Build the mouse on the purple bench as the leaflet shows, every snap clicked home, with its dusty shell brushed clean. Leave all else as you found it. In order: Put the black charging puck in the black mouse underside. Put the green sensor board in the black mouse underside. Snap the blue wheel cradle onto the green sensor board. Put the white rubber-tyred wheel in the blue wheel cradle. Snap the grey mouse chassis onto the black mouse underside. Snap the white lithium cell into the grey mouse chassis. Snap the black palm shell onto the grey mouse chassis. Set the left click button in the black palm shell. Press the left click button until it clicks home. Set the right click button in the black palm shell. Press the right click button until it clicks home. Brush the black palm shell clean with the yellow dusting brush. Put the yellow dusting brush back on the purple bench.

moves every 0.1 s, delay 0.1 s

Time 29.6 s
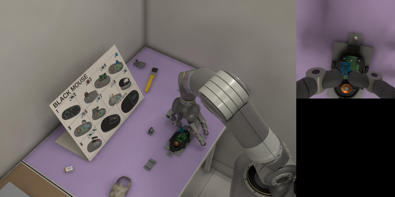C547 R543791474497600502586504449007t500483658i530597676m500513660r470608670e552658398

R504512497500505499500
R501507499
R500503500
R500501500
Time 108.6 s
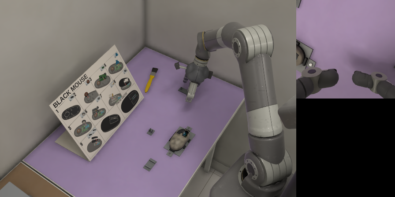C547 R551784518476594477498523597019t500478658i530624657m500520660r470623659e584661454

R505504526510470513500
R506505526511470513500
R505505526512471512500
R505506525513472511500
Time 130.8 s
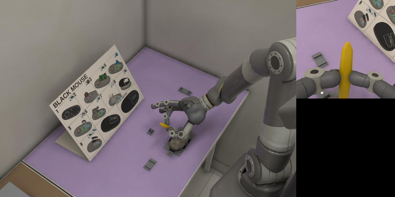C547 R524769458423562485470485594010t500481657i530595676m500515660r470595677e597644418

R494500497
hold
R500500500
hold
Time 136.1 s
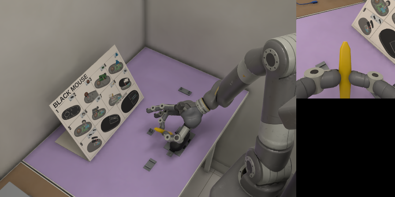C547 R517770453421558480468490594010t500481657i530595676m500515660r470594677e595645422

hold
hold
hold
hold
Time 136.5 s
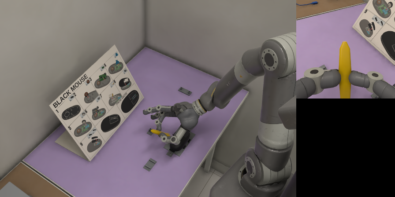C547 R516770452421558480468490594010t500481657i530595676m500515660r470594677e594645422

R500499505502499498500
R499498513506496496500
R497499525511492492500
R496501537516488488500
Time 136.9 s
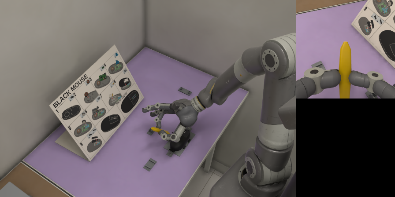C547 R515770458426564481462483591010t500481657i530595676m500514660r470594677e594645422

R496502546518485486500
R498503551518484485500
R502504553516484485500e492508523
R506504552514485486500
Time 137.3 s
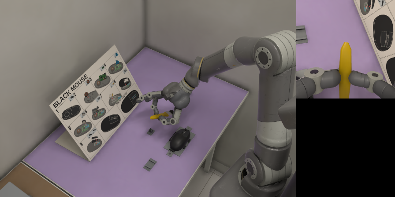C547 R515772483449585485434473570010t500481657i530595676m500514660r470594677e590647429

R511505551512486488500
R514506549510487489500
R517507548508488490500
R520507547507489491500
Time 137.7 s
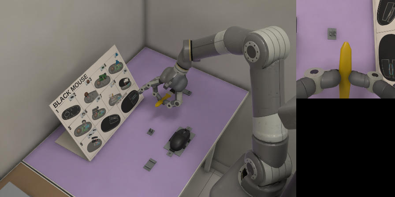C547 R521774503464593488419475553010t500481658i530595676m500514660r470594677e586653441

R521508546506491492500
R521509546505492493500
R518511547504492493500
R513513548504493494500
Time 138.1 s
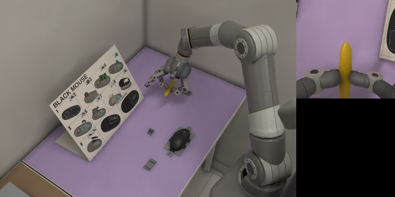C547 R530778524476597491410482539010t500481657i530595676m500514660r470594677e583661453

R499515547503495496500
R486517544502496497500
R471519536502497497500
R461519528
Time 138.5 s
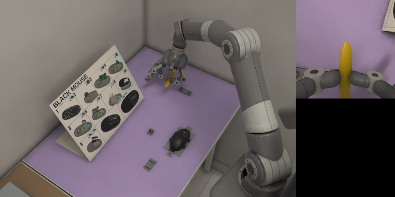C547 R525786543482598492407486533010t500481657i530595676m500514660r470594677e575676468

R457518520t500503499m500490494
R458519514501500500500
R465520509
R475521505
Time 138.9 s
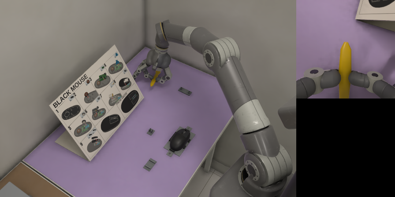C547 R507796550484598492406487532010t500481658i530595676m500514660r470594677e564691475

R487519502
R495516500
R499511499501500501500
R500506499
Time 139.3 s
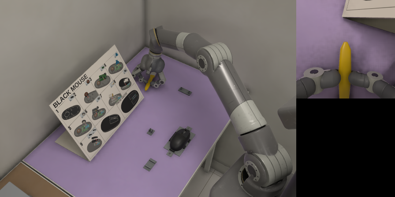C547 R505802551483598493406486532010t500481658i530595676m500514660r470595676e562696477

hold
hold
R500501500
hold
Rt500503499m500493496
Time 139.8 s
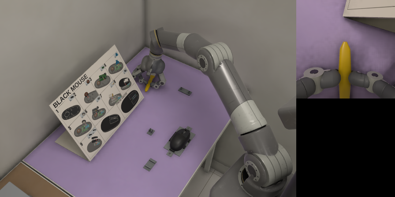C547 R505802551483598493406486532011t500481658i530595676m500514660r470595676e563696476

Rt500501500m500498499
R500499500t500499500m500501500
Rt500498500m500502500
R500497500t500496500m500503500
R499493500t500495500m500504500
R499487500t500488501i500514492m500513500r500515492
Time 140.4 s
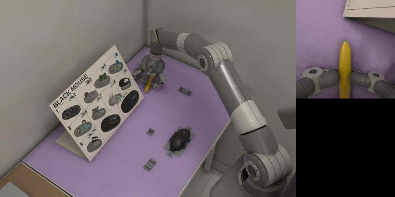C547 R505801551483598493406486532017t500477658i530595676m500518660r470595677e563695476

R500477500t500487501i500520489m500515500r500520488
R501469500i500522486r500521487
R501464499i500517488m500507500r500515489
R500463500i500511491r500511491
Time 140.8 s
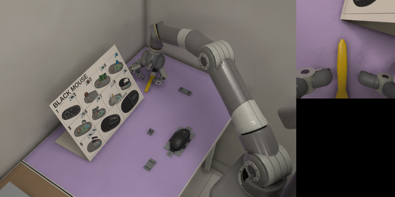C547 R505788551483598493406486532043t500466659i530617663m500532660r470617664e564690474

R500468500t500499499r500507494
R500476500i500503497r500505496
R500487500
Ri500501499
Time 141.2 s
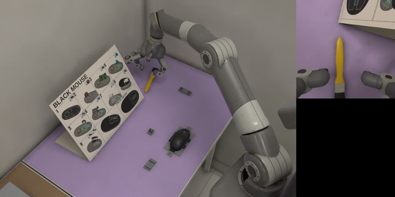C547 R505777551483598493406486532045t500465658i530624658m500533660r470624657e564687472

hold
hold
hold
hold
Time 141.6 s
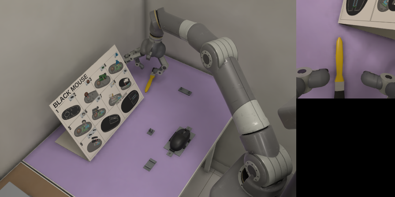C547 R505777551483598493406486532045t500465658i530624657m500533660r470625657e564687472

hold
hold
hold
hold
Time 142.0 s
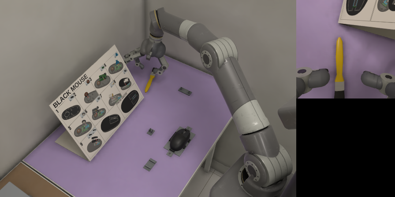C547 R505777551483598493406486532045t500465658i530624657m500533660r470625657e564687472

hold
hold
hold
hold
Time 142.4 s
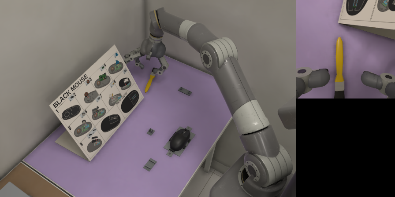C547 R505777551483598493406486532045t500465658i530624657m500533660r470625657e564687472

done
